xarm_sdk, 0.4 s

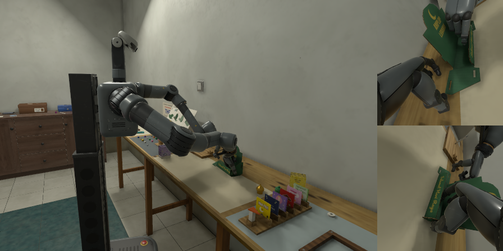R 621 -124 26, 38 -13 -92, 10 99 -9, 34, tips 17 12 122, 27 81 125, 6 45 63, -14 43 57. L 647 65 17, 5 -5 -100, -71 70 -7, 30, tips 17 -15 113, 27 -78 112, 6 -44 74, -13 -40 65. Base. Camera 110 -1161 518, 24 95 -21, 97 -24 2
right.set_servo_cartesian([620.8, -123.5, 25.7, -174.2, 22.8, 176.4])
right.set_gripper_position(305)
right.move_thumb(16.8, 11.9, 122.3)
right.move_index(26.6, 80.7, 125.2)
right.move_middle(5.6, 45.0, 63.1)
right.move_ring(-13.6, 42.9, 56.7)
left.set_servo_cartesian([647.3, 65.4, 16.9, -175.8, 0.0, -134.9])
left.set_gripper_position(265)
left.move_thumb(17.3, -14.5, 112.5)
left.move_index(26.7, -77.8, 112.0)
left.move_middle(5.6, -44.0, 73.6)
left.move_ring(-13.1, -40.3, 65.3)
base.move(0.0, 0.0, 0.0)

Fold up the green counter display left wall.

right.set_servo_cartesian([620.7, -128.1, 11.9, -172.2, 22.2, 176.9])
right.set_gripper_position(176)
right.move_thumb(18.0, 19.4, 122.3)
right.move_index(26.4, 74.4, 125.0)
right.move_middle(5.6, 45.0, 63.0)
right.move_ring(-13.5, 43.0, 56.7)
left.set_servo_cartesian([649.6, 66.0, 4.4, -176.0, 0.1, -135.8])
left.set_gripper_position(224)
left.move_thumb(17.8, -19.2, 111.2)
left.move_index(26.5, -73.6, 110.3)
left.move_middle(5.6, -44.0, 71.1)
left.move_ring(-13.2, -40.3, 63.3)
